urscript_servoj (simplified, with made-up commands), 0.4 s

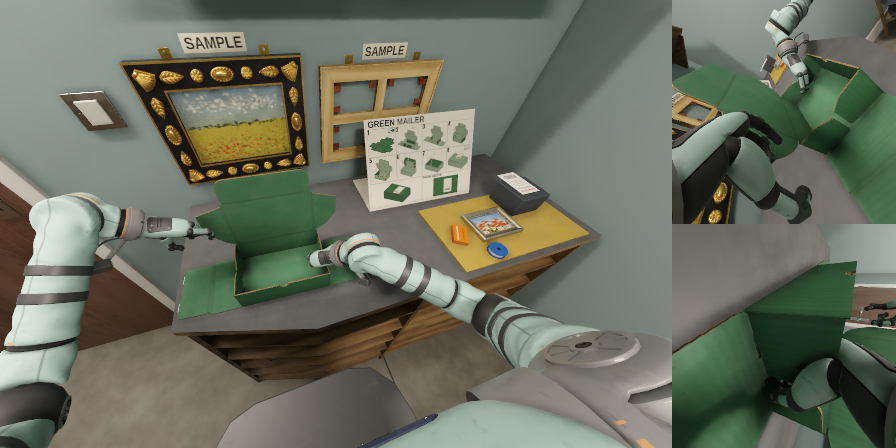R joints 23 34 -36 114 46 -64 -29, 469 -107 18, 66 -14 -74, 12 99 -9, 0, tips 9 32 104, 19 42 104, 4 42 104. L joints 39 31 -4 90 110 -109 -30, 519 184 126, 23 -16 -96, -2 99 -17, 39, tips 13 -4 97, 13 -75 98, 5 -36 63. Torso joints 297. Base. Head -18 44. Camera 106 -24 565, 64 -22 -74, -31 -95 2
right: servoj([0.3993, 0.6021, -0.6355, 1.9838, 0.7986, -1.1183, -0.5040])
right: rq_move(255)
right: set_thumb([0.009, 0.032, 0.104])
right: set_index([0.019, 0.042, 0.104])
right: set_middle([0.004, 0.042, 0.104])
left: servoj([0.6721, 0.5343, -0.0776, 1.5687, 1.9272, -1.8979, -0.5225])
left: rq_move(131)
left: set_thumb([0.013, -0.004, 0.097])
left: set_index([0.013, -0.075, 0.098])
left: set_middle([0.005, -0.036, 0.063])
set_torso([0.297])
set_base([0.000, 0.000, 0.0000])
set_head([-0.3126, 0.7635])

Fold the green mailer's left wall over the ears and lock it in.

right: servoj([0.3825, 0.5992, -0.6437, 1.9612, 0.7654, -1.0731, -0.5351])
right: set_thumb([0.016, 0.051, 0.096])
right: set_index([0.017, 0.034, 0.101])
right: set_middle([0.004, 0.038, 0.102])
left: servoj([0.4644, 0.6220, -0.0495, 1.6611, 1.9675, -1.9104, -0.3485])
left: rq_move(164)
left: set_thumb([0.013, -0.011, 0.091])
left: set_index([0.013, -0.069, 0.091])
